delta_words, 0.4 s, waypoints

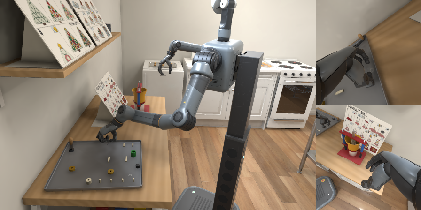R 78 466 1708, 21 94 -27, -98 21 -4, 40, tips 17 18 124, 26 75 125, 6 75 124, -15 75 121. L -267 721 1109, -2 100 0, 98 2 21, 15, tips 18 -24 108, 26 -67 109, 6 -44 75, -13 -40 67. Base. Camera 739, 1 40 92, 100 -3 0

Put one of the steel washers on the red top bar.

R right 0 close 1t500500500i500500500m500500500r500500500 L down 10 tipaway 0 close 4t500498499i500502500m500500500r500500499 B500500500
